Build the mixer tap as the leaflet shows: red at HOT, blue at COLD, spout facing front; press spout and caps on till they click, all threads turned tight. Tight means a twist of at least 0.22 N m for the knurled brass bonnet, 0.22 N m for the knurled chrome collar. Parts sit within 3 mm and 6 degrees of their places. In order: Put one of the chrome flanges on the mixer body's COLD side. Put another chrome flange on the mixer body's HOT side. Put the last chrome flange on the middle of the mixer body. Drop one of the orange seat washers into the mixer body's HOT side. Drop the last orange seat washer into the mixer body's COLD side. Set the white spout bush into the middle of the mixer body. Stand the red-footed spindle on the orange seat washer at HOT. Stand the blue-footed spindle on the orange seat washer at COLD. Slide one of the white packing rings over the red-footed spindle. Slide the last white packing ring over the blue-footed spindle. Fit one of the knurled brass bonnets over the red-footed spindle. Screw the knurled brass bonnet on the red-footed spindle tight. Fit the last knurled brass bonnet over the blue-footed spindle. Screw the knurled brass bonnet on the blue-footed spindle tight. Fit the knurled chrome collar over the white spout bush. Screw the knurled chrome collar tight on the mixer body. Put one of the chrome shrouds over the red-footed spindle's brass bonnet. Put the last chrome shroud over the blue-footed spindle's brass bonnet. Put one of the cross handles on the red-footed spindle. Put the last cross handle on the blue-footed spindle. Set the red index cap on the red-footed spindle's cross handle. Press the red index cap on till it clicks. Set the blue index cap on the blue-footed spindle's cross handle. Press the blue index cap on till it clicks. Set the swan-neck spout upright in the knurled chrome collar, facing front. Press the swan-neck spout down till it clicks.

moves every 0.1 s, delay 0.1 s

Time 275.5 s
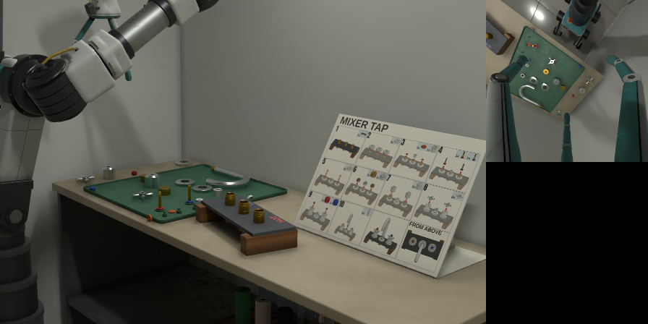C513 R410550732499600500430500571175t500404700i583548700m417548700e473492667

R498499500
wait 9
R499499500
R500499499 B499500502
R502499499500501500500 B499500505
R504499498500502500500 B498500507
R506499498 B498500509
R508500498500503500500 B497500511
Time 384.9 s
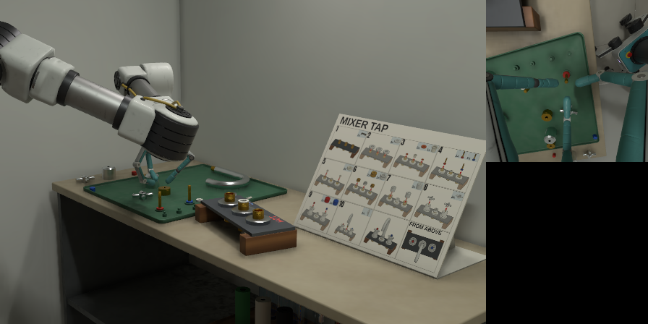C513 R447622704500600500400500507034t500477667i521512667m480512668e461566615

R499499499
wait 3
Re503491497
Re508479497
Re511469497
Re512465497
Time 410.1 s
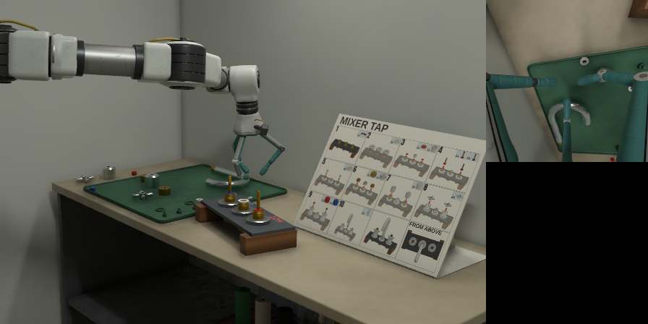C513 R507626740506599508400507497038t500475668i522513668m478513668e465535650

R490504490493487505500t500512493i486492492m514492492
R492511492495492503500t500501499i498499499m502499499
R495517494497495502500t500507498i492495497m508496497
R497515497t500495505i505503505m494503505
Rt500496503
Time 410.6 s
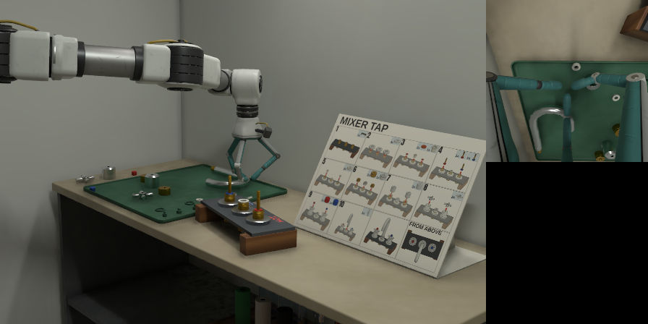C513 R504631736500600500402500481015t500485664i512507664m488507664e464536654

hold
hold
hold
R499489498t500498500i503502500m498502500
R500481496499500499500t500492500i508504500m493504500
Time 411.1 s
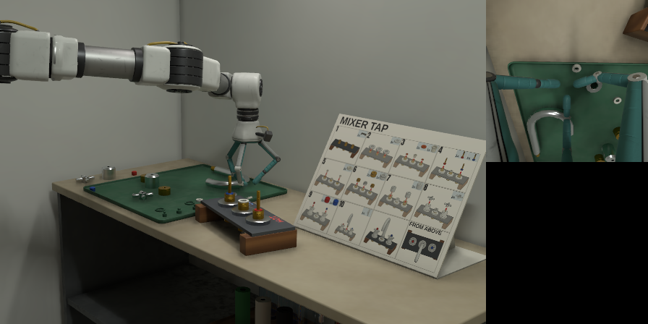C513 R504632736500600500402500481028t500479667i517510668m482510668e463537655

R504477488497501497500t500487510i512507510m489507510
R508480478494501495500t500484525i514508525m486508525e503489492
R511485470491500492500t500488528i509506527m490506527
R513486466488500490500t500493517i505503516m495503516
R513488467489500490500t500494508i505503508m495503508
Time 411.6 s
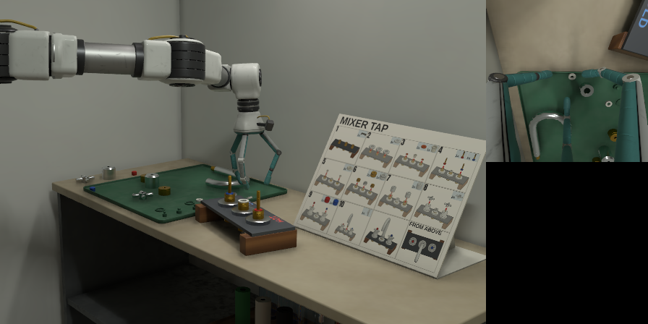C513 R507625729506600493402505481069t500459696i535521695m464521695e465533651

R511490471491500492500t500495502
R507493481t500497501
R503496489
R499498497499500499500
hold
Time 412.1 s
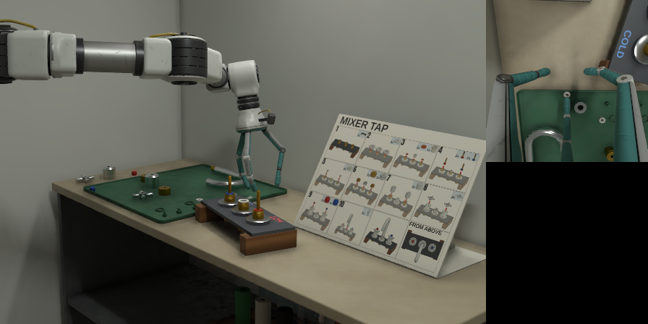C513 R512622719515598483403511480080t500454699i540523700m460523700e466532647

hold
hold
R499506499
R499512500
R499516500
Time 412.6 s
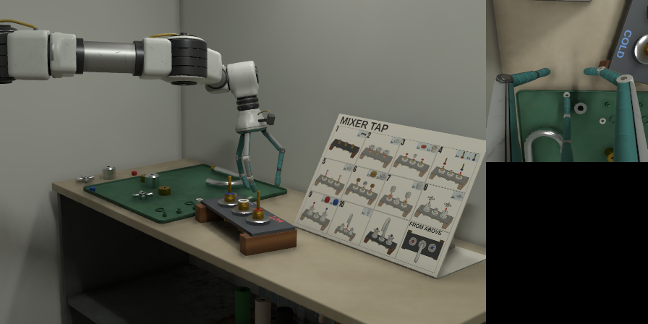C513 R512623719515597483403512480080t500454699i540523700m460523700e466532647

R499513500
R499510499
R499508500
R498506506
R498502514
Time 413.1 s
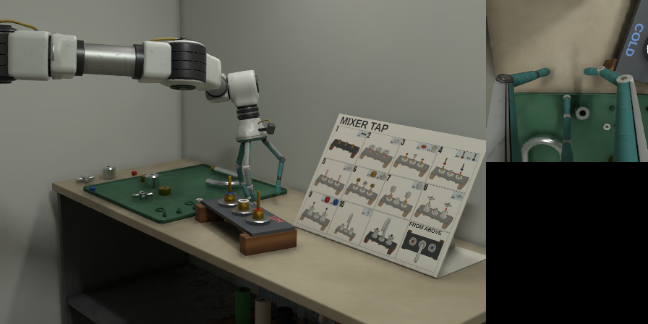C513 R512629719515597483403511480080t500454699i540523700m461523699e466535648

R498501520
R498498523
R498498522m499500500
R498497520
R498492514
